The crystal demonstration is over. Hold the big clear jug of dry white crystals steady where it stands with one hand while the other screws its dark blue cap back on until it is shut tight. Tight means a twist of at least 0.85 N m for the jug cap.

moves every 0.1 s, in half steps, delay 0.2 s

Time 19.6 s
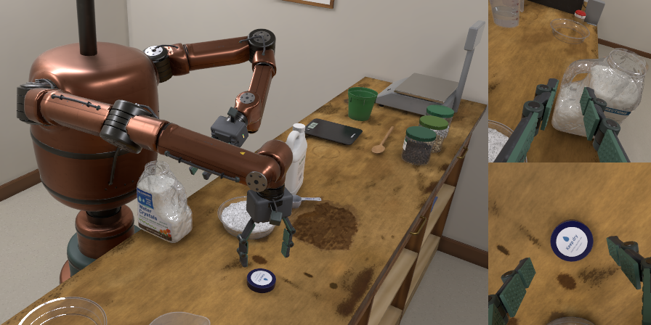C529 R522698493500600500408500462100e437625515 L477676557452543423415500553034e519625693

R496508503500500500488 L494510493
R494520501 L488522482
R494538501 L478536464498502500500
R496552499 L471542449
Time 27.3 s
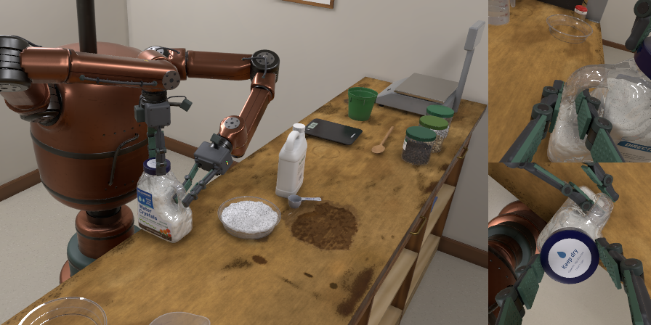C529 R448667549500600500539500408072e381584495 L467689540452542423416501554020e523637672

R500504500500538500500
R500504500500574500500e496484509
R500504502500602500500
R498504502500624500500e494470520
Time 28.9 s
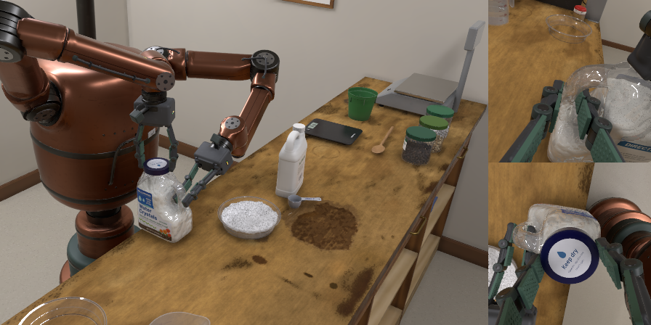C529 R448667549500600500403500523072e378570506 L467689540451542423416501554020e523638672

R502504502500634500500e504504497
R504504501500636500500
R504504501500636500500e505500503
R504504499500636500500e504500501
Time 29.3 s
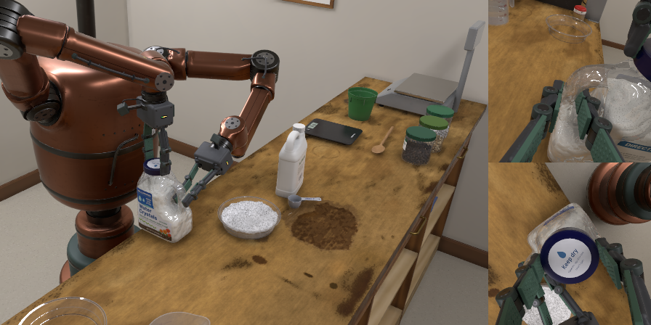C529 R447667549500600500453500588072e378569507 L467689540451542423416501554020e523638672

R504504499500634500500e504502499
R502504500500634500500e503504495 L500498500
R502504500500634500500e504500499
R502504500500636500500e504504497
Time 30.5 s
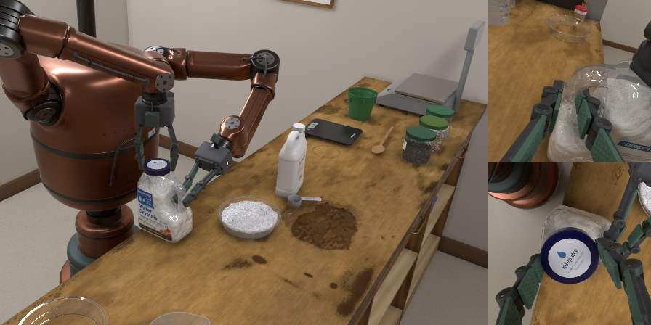C529 R448667550500600500599500489072e379569507 L467689540452542423416501554020e523637672

R498504500500560500500
R498504500500546500500
R498504500500540500500
R498504500500540500500
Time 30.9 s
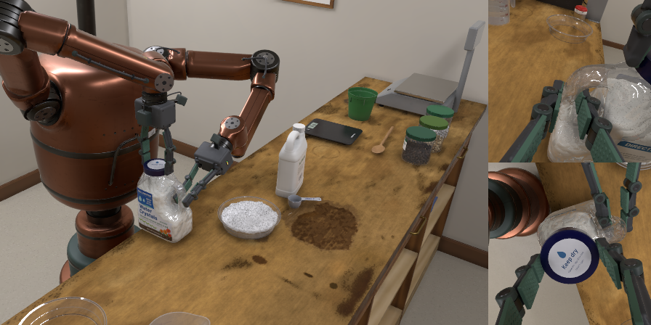C529 R448668550500600500579500438072e378567510 L467689540452542423416501554020e523637672

R498504500500540500500
R498504500500542500500
R498504500500542500500
R498504498500536500500
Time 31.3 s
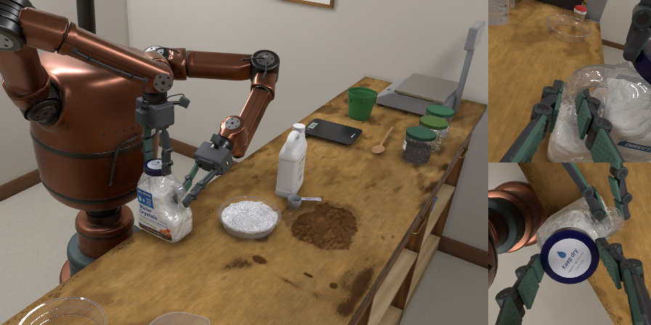C529 R448668550500600500565500424072e378565511 L467689539451542424416501555020e523638672

R498504498500530500500
hold
hold
hold
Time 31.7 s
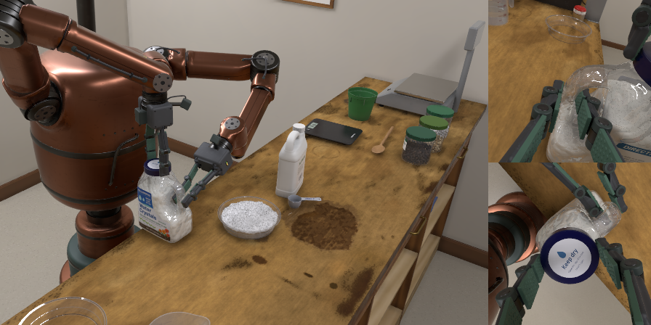C529 R448668550500600500552500415072e378564512 L466689539451542423416501554020e523638671

hold
R500500500500500500500 L500500500500500500500
hold
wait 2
L500500500500500500500
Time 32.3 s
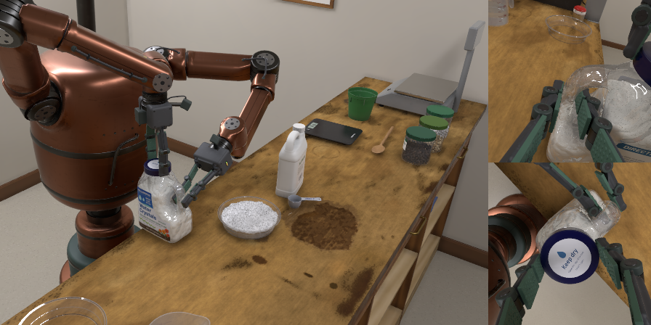C529 R448668550500600500551500414072e378564512 L466689539451542423416502555020e523638671

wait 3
R498502498500500500537 L500500500500500502515
R497502496
R495504497
R498500498500502500500 L500498502
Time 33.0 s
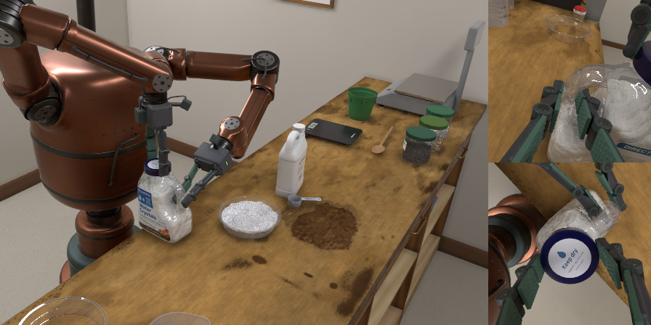C529 R448668550500600500551500414077e378564512 L466689539451542423416502555023e523638672

R498490500 L507494513502498502500
R500474500 L514486528503498504500
R500448502 L528474549
R498424502 L540462567
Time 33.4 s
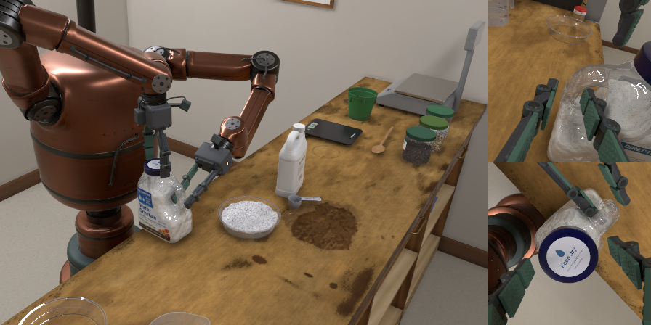C529 R448667549500600500551500414106e378564512 L467688540451542423416501554035e523638672

R498408502 L549456580
R500404502 L550454584500500500500
R498418502e478494504 L543462571
R500440500e491504494 L533470552
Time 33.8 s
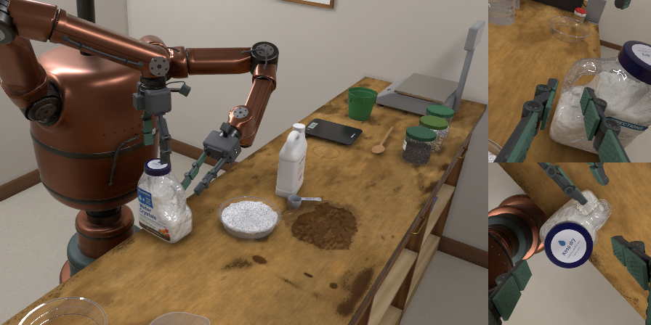C529 R447653549501600500551500414110e372562513 L475682552452542423415500553035e521632687

R500466500e498508490 L520484529
hold
R500496498 L500498502
hold
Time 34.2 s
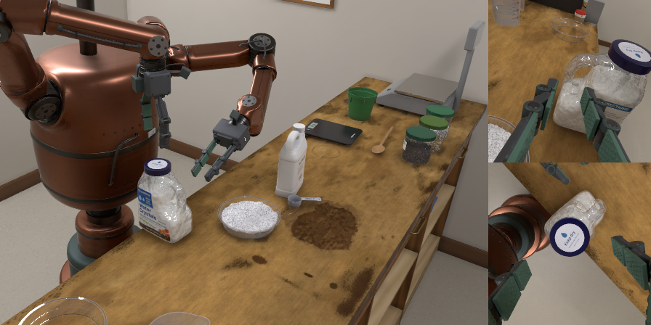C529 R448646549500600500551500414110e370563512 L479678559452542423415500553035e519629695

hold
hold
hold
hold
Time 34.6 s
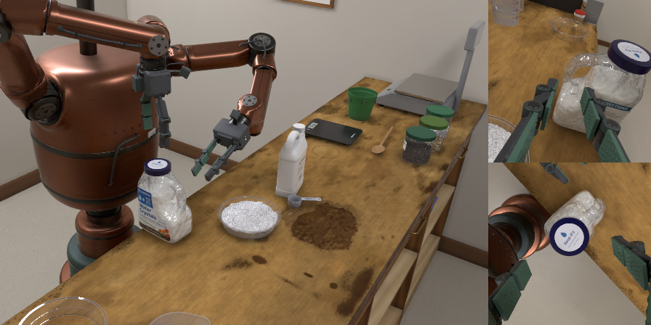C529 R448646549500600500551500414110e370563512 L479678559451542423415500553035e519629695

hold
hold
hold
hold
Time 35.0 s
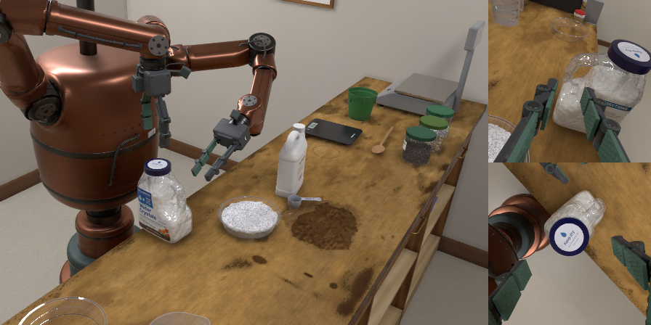C529 R448646549500600500551500414110e370563512 L479678559451542423415500553035e519629695

done
